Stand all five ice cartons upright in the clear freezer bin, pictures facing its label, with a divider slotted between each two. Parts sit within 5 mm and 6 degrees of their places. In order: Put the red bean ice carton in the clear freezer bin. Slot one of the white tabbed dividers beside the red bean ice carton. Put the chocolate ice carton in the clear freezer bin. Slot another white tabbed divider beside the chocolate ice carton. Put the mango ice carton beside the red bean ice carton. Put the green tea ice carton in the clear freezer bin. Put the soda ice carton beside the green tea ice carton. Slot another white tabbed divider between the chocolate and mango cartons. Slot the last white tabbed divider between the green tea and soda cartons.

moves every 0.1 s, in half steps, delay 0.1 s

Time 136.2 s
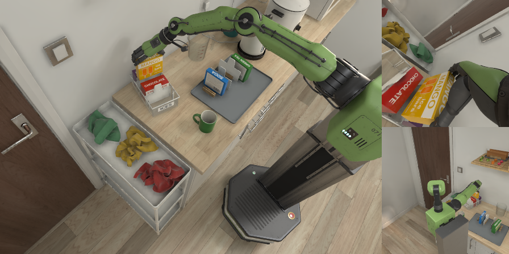C559 R475706465476591534416498446096t516479617i522617617m504616619r488613618e567632441

hold
hold
hold
R500502498
R500512498e500514500
R502526498e500530500
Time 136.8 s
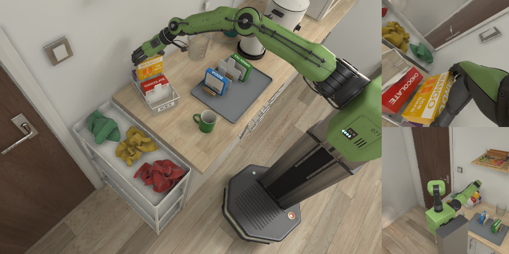C559 R475707465476591534416498446096t516479617i521617617m504616619r488613618e567632441

R502540500e502538502
R500552500e502546502
R498552500e500548500
R498548500e500546500
R498544500e500546500
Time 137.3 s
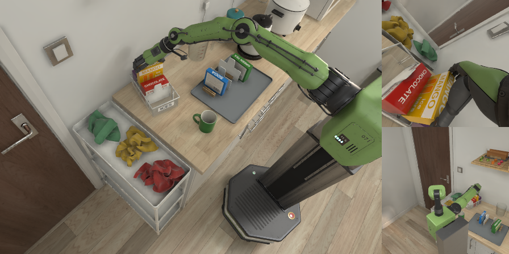C559 R475719464476591535416498446096t516479617i521617617m504616619r488613618e567642441

R498544500e500546500
R498544500e500546500
R498546500e500546500
R498542500e500546500
R498534500e498544498
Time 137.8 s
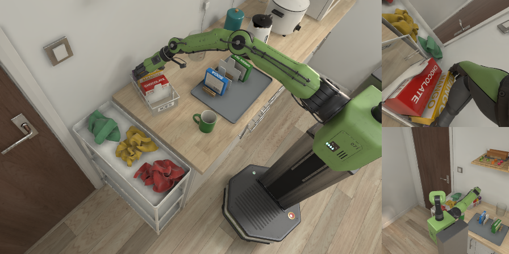C559 R475731464476591535416498446096t516479617i521617617m504616619r488613618e567655441

R500520500e498532498
hold
hold
R502496498
hold
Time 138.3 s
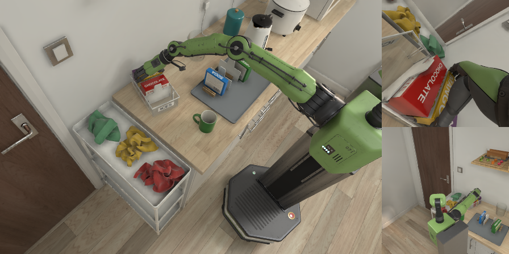C559 R475735465476591534416498446096t516479617i521617617m504616619r488613618e567661441

hold
Rt499512504i500482506m500492502
Rt499519506i500479507m500490503
hold
Rt499520506i499480506m499491502
Rt499520506i499481506
hold
Rt499518505i499482505
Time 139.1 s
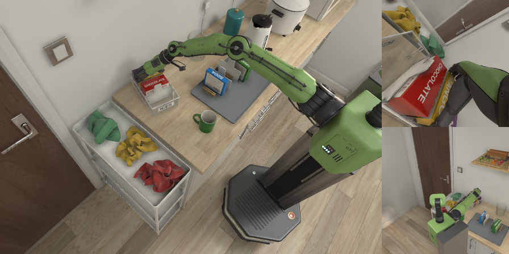C559 R475735465476591534416498446096t515478617i522615618m504614620r488613618e567661441

hold
hold
Rr498510496
Rr498512495
Rr498511495
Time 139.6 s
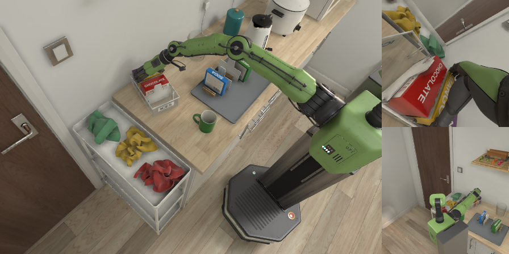C559 R475735465476591534416498446096t515479617i521615618m504614620r486619616e567661441

Rr499507497
Rt499517505r499506497
Rr499505498
hold
hold
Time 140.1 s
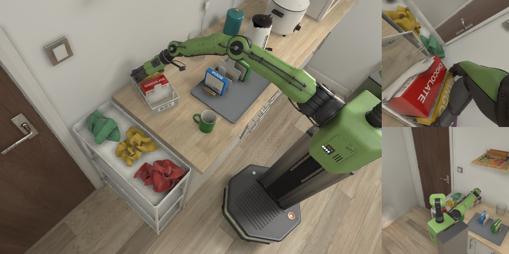C559 R475735465476591534416498446096t515478617i521615618m504614620r484631610e567661441

hold
R500504498502500502500
R500508498504500504500
hold
hold
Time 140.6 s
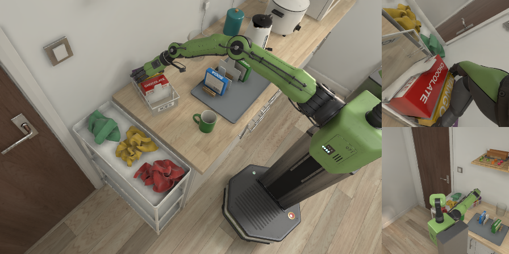C559 R475736464475590536416498446096t514476615i521614618m504614620r484631610e567661441

hold
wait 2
R502500500
R502502500
R500502498
hold
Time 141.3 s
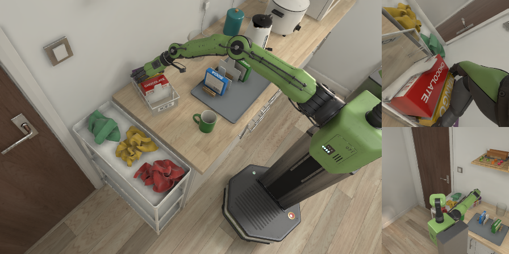C559 R475736465475590536416498446096t514476615i521614618m504614620r484631610e568661441

hold
R500500500
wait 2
Rt500512505i500490504m500495501
Rt500502501i500498501m500499500
Rt500499499i500501499m500501499r500501499
Rt499497498i500502498m500502498r500503498
Rt499496498i500502498m500503498r500504496
Rt500493496i500505496m500508494r501504495
